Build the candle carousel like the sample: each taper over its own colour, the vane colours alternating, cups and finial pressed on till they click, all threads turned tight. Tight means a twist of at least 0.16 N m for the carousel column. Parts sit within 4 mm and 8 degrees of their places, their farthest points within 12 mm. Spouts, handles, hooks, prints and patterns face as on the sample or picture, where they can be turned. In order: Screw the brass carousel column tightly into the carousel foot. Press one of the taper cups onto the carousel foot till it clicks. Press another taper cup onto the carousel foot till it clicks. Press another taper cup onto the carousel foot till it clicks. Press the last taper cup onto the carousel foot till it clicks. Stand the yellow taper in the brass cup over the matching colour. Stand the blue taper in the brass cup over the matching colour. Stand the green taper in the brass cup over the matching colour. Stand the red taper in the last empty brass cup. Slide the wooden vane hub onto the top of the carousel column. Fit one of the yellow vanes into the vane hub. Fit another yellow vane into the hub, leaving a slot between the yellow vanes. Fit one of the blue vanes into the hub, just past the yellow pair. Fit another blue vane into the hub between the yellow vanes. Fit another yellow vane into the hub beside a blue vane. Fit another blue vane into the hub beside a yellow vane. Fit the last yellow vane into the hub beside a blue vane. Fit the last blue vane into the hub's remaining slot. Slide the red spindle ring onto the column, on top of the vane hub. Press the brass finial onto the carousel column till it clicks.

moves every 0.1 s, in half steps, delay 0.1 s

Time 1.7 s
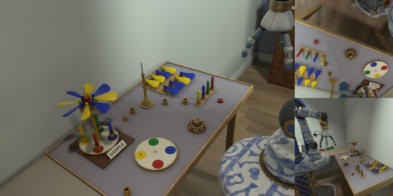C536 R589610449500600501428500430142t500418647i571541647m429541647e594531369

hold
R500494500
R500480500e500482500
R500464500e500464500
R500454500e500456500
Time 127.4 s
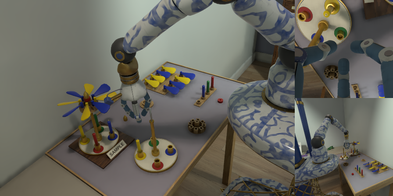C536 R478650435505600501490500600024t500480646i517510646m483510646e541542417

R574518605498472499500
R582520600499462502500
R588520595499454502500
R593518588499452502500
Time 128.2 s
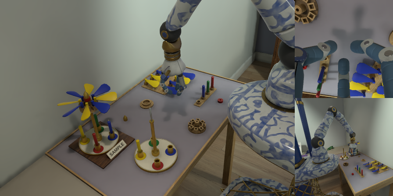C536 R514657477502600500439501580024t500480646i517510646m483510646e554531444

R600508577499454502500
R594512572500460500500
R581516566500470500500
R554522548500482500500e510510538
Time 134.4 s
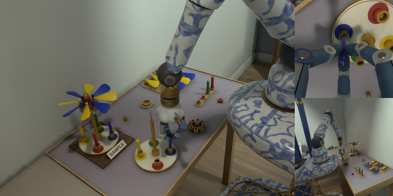C536 R502668423495600500401495516006t500489646i509505645m490506645e547535423

hold
hold
R498508499
R496514499
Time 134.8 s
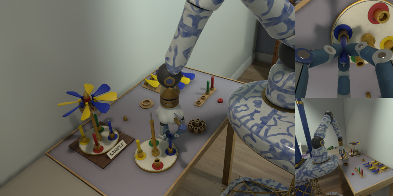C536 R502669423495600500401495516006t500489645i509505645m490506645e546536423

R497518501
R500518500
R500512500
hold
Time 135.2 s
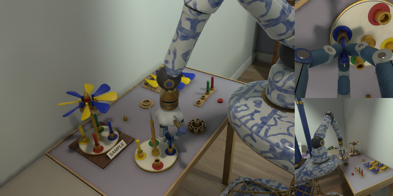C536 R502671423495600500401495516006t500489645i509505645m490506645e544537423

R500506500
R500502500t500509496i489493494m511493494
R500500500t500503499i496498498m504498498
Rt500499500i501500500m499500500
Ri501501500m499501500
Rt500498500i501501500m499501500
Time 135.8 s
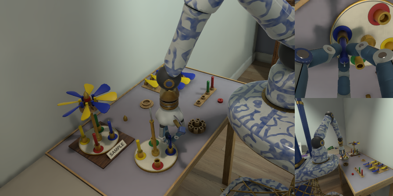C536 R502671423495600500401495516009t500488645i511506646m489506645e545537423

Rt500498500i502501500m499501500
Rt500496499i503501499m497501499
hold
R500498500t500498500i503502500m497501500
R500494500t500498501i503502501m497502501
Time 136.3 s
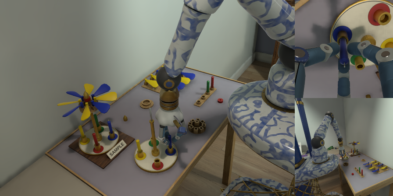C536 R502671423495600500401495516015t500484645i513507645m487508645e545537423

R500476500t500498502
R502454501t500498501i502501501m498501501
R507440504t500498501i502501501m499501501
R514436514m499501501
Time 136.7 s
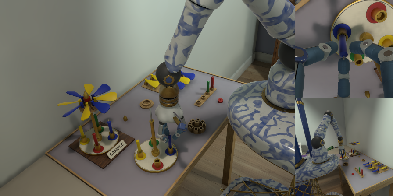C536 R502666423495600500401495516021t500482646i516509646m484509646e548534423

R528452541
R544470568
R555484594
R559490609
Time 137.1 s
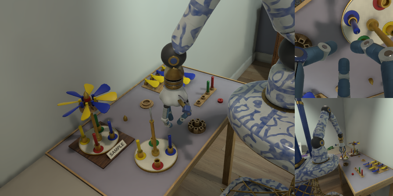C536 R507655431494600499401495516023t500481646i517510646m483510647e559527428

R561492618499498497500
R559494617501498496500
R558494618
R560496619502500497500
